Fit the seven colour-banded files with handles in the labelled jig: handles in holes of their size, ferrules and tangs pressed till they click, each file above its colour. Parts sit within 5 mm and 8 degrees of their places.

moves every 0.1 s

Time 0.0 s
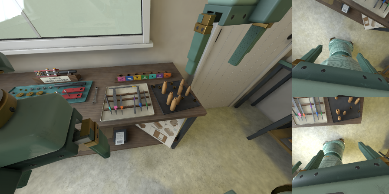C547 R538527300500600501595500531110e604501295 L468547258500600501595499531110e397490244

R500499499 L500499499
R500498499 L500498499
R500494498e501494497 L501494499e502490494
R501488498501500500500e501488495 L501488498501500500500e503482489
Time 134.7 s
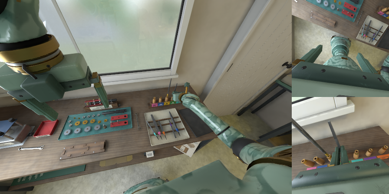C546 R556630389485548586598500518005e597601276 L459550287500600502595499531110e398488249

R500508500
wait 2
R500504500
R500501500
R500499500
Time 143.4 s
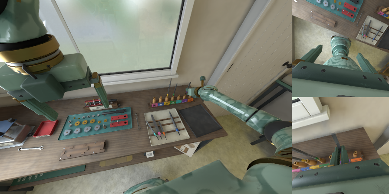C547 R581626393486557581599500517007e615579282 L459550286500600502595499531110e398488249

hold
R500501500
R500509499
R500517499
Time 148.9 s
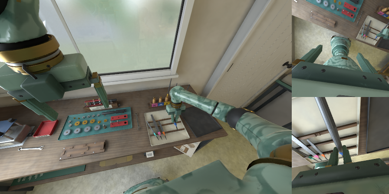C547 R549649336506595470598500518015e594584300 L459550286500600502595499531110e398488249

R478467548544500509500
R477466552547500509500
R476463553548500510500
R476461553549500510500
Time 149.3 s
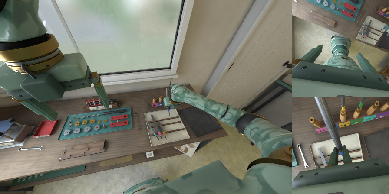C547 R538632360492590542598500518015e601585294 L459550286500600502595499531110e398487248

R476459551548500509500
R478462549543500508500
R481468547535500507500
R488482537521500504500
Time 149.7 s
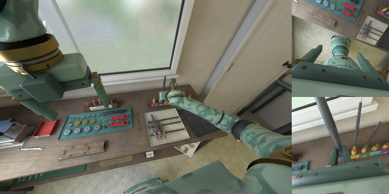C547 R530618380485553583598501518015e598590290 L459550286500600502595499531110e398487248

R494494524
R498499512502500500500
hold
hold
hold
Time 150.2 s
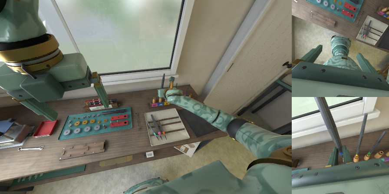C547 R529617384484550585598500518015e595591292 L459550286500600502595499531110e398487248

hold
R501503499
R502506499500501500500
R502510499
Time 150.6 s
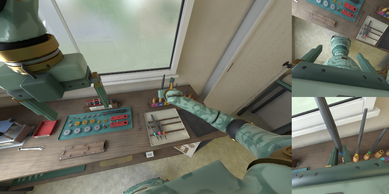C547 R529619384485550585598500517015e594592292 L459550286500600502595499531110e398487248

R501511499e500501499
R500508499
hold
hold
hold
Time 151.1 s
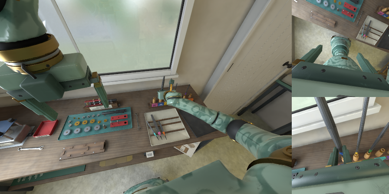C547 R530622384485550585599500517015e594592291 L459550286500600502595499531110e398487248

R500509499
R500519499
R500520499
R501515500
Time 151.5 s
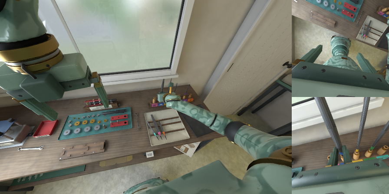C547 R530627384485550586599500517015e593594290 L459550286500600502595499531110e398487248

R500510499
hold
hold
hold
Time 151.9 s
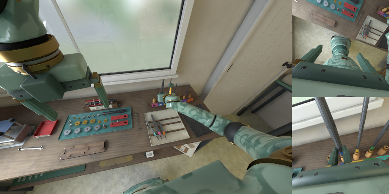C547 R530628385485548586599500517015e593594290 L459550287500600502595499531110e398488249

R501506499
R501502499
R500500499
R500499499498500500514
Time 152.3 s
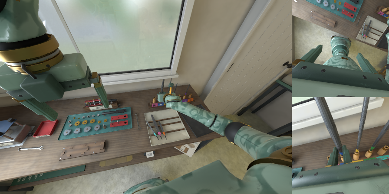C547 R530627384485549586599500517015e593594290 L459550286500600502595499531110e398487248

R500499498
R501498496
R502498491
R502499484498500499500
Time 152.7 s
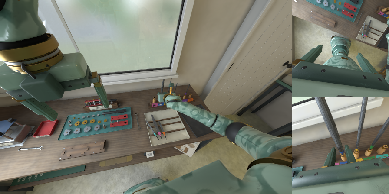C547 R530627382485550585599500517029e594594289 L459550286500600502595499531110e398487248

R498505471490498496500e508496498
R493512459479496492490e504494504
R487521451468495488500e492497511
R483526448461494486500e477501517
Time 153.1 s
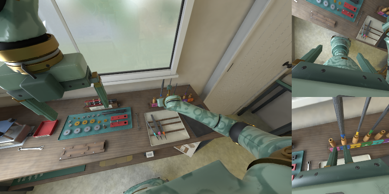C547 R528631370487567573598497521019e595593290 L459550286500600502595499531110e398487249

R480527445458492485500e467503521
R480525444457492484500e459502522
R481523444456492484500
R482519445457492485500
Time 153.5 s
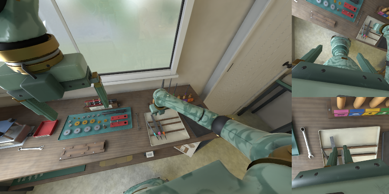C547 R519644344503599513593493536019e579594298 L459550286500600502595499531110e398487249

R483517447459492485500
R485514452462493486500
R489510465471495490500
R493505478482497494500
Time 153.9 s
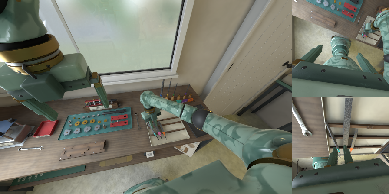C547 R513650325522590463588498548019e561592304 L459550286500600502595499531110e398487248

R497502489492499497500
R499500496
hold
R499500500500500500500
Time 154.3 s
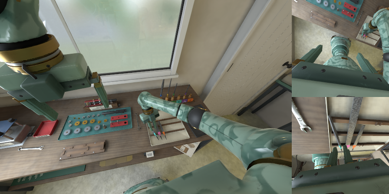C547 R512651322525587457587499549019e558591305 L459550286500600502595499531110e398487249

R500500500
R500501500
R500507499
R499513499499500500500
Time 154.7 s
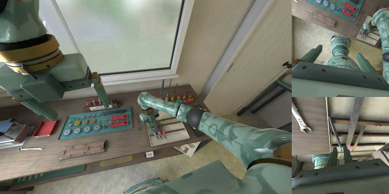C547 R512652322525587457587499549019e557591305 L459550286500600502595499531110e398488249

R498516499
R498516499
R499511499
R500503500500501501500
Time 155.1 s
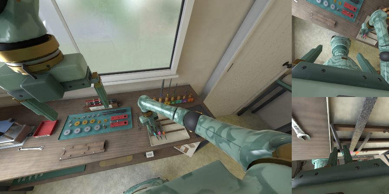C547 R511658321525586456587499549019e554594302 L459550286500600502595499531110e398487249

hold
hold
hold
R500500499500500500481
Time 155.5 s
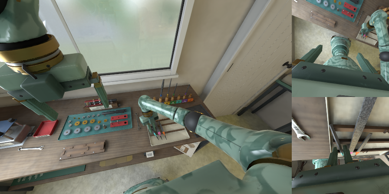C547 R511658322524586456588500548019e554594302 L459550286500600502595499531110e398488249

hold
hold
hold
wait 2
R500493500
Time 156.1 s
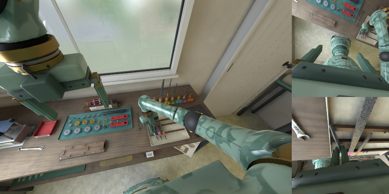C547 R511658321524586456588500548008e554594302 L459550286500600502595499531110e398487249

R502486502501500500500
R509480510507501502500e523498503
R519478520514502505500
R528480530521504508500
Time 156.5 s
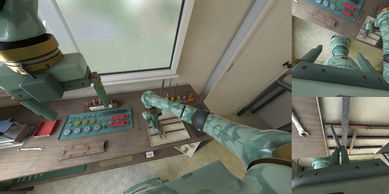C547 R515651326520591465588498547008e564593303 L459550286500600502595499531110e398487248

R534481537525505509500
R537481540527505510500
R537480540528505510500
R537479541528505510500
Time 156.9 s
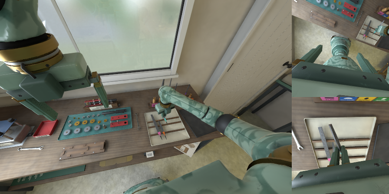C547 R532641345503600507593494537008e586592298 L459550286500600502595499531110e398487248

R537479541528505510500
R537478541528505510500
R537477541528505510500
R537477541528505510500e534490473
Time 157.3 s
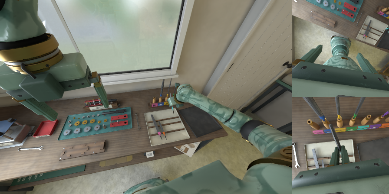C547 R548632362491588546596495528008e604587288 L459550286500600502595499531110e398487248

R538476541529505510500
R538475540529505510500
R537475540528505510500
R530479539523505509500
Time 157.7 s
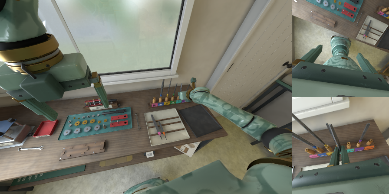C547 R562622378485565575598498521008e614584278 L459550286500600502595499531110e398487249

R522485537518504507500
R511493530510503504500
R503498521
R499501510
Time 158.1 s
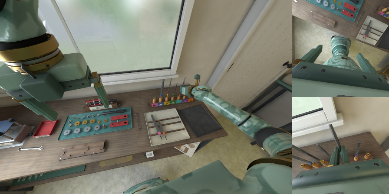C547 R568618390485550585598501518008e611586280 L459550286500600502595499531110e398487248

R499501503500500500500
hold
hold
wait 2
R502503499
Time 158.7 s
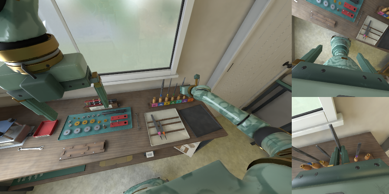C547 R568618391485550585598500518008e611586280 L459550286500600502595499531110e398487248

R503506499500501500500
R502510499
R501511500
R501508500
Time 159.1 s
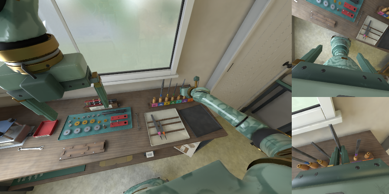C547 R568621391485550585599501517008e610588280 L459550286500600502595499531110e398487248

hold
hold
hold
R499509499
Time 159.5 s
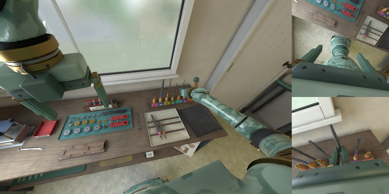C547 R569623391485550585599500517008e609588280 L459550286500600502595499531110e398487248

R500518499
R500520500
R500515500
R500511498
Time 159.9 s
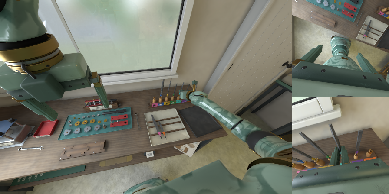C547 R568628392485549586599500517008e607591279 L459550286500600502595499531110e398487249

hold
hold
R500506499
R500502499
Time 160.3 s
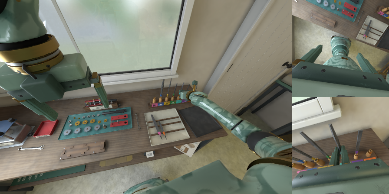C547 R569628391485549586599500517008e607591279 L459550286500600502595499531110e398488249

R500500499
R500499499498500500514
R500499498
R501498496499500500506
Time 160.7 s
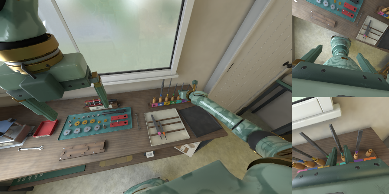C547 R568628391485550585599500517022e607591279 L459550286500600502595499531110e398487248

R502498490
R501499482498500500500
R492504471491499498500
R481510461482499496500
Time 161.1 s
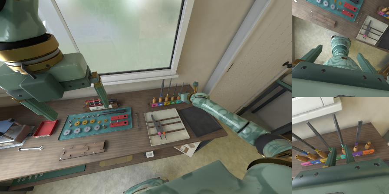C547 R568629384486555582599500517026e611589275 L459550286500600502595499531110e398487248

R470516455473498493500
R463520452467498491500e488498522
R461521450464497491500
R460521450464497491500
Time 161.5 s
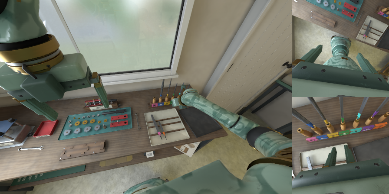C547 R552638362493589546598498520026e607589282 L459550286500600502595499531110e398487249

R460520449464497491500
R460517450464497491500
R461515450464497491500
R461515450464497491500
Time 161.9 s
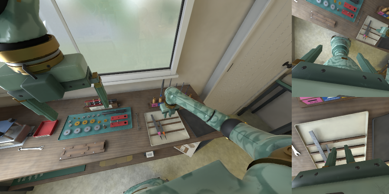C547 R535646341504600496597497526026e590593293 L459550286500600502595500531110e398487249

R461514451465497491500
R464511455467498491500
R473507467475499493500
R483503479484499496500
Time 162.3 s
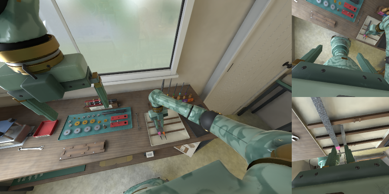C547 R522650324515589456596498529026e571592302 L459550286500600502595499531110e398487248

R492501489
R497500496498500500500
hold
hold
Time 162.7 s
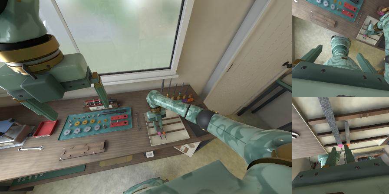C547 R520651322516587453596499529026e568592303 L459550286500600502595499531110e398487249

R499507501499500501500
R498514501499501501500
R498517500
R499515500
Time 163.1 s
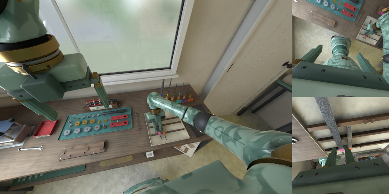C547 R520656323515586452596500529026e565594302 L459550286500600502595499531110e398488249

R500509500
hold
hold
R500500499
R500500499500500500474
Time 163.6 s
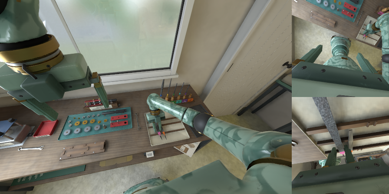C547 R520658323514587452596500529026e564595301 L459550286500600502595499531110e398488249

hold
hold
hold
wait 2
R500492500
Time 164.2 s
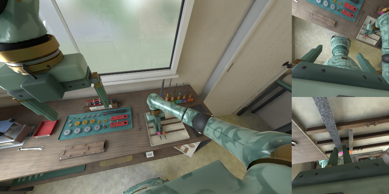C547 R520658323514587452596500529016e564595301 L459550286500600502595499531110e398488249

R500484503503500501500e508498502
R499476517515501504500
R498471532527501507500
R497468545537502509500
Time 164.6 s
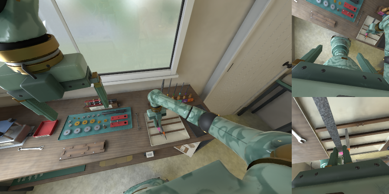C547 R519649330509595471596499528016e572594301 L459550286500600502595499531110e398487248

R496467552543503511500
R496466554546503511500
R497463555547503511500
R497461555548503512500
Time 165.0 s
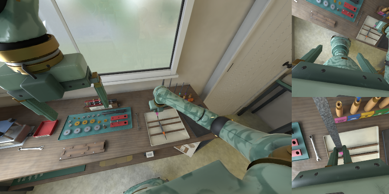C547 R518634352495594534598498522016e582595296 L459550286500600502595499531110e398488249

R497460554547502512500
R497462553543502510500
R496468550535502508500
R496482538521501505500
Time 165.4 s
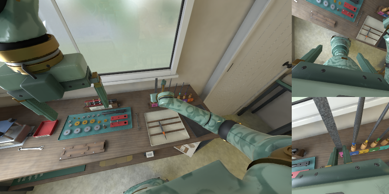C547 R517619375486557581598500517016e587595293 L459550286500600502595499531110e398487249

R496494525
R498499513
hold
hold
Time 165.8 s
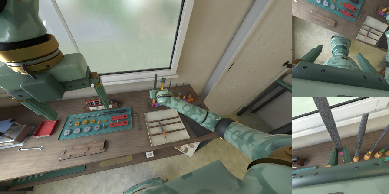C547 R516617381485550585598500517016e585595295 L459550286500600502595499531110e398487249

hold
hold
R502503499501500500500
R503506499
R503510499
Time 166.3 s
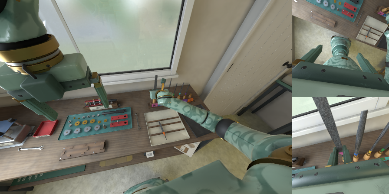C547 R517618381485550585598500517016e585595294 L459550286500600502595499531110e398487249

R501512499e501501499
R500508499
R500502500
hold
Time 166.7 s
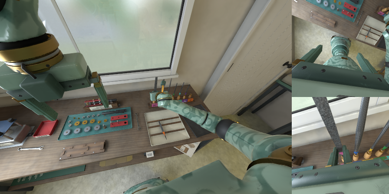C547 R517622381485550585598500517016e586595294 L459550286500600502595499531110e398487248

hold
R500509499
R500519499
R500520499
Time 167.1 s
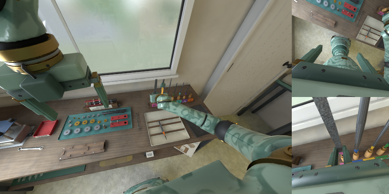C547 R517627381485550585598500517016e585596293 L459550286500600502595499531110e398487248

R500515499
R501511498
hold
hold
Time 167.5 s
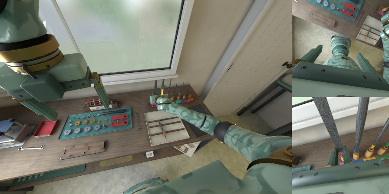C547 R517627382485548586598500517016e584597292 L459550287500600502595499531110e398488249

R500511500498500499500
hold
R501510500
R501506500
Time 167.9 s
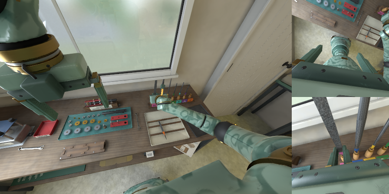C546 R517627382485548586598500517016e584597293 L459550286500600502595499531110e398488249

R501502500
R501500500
R501499500499500500514
R501499498
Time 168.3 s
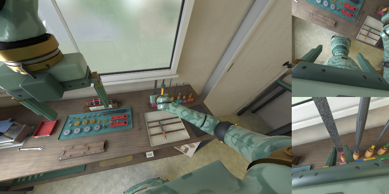C547 R517627381485549586598500517030e585597292 L459550286500600502595499531110e398487248

R501499496
R502498491e505498498
R503499485498500499500
R505505472488500497500
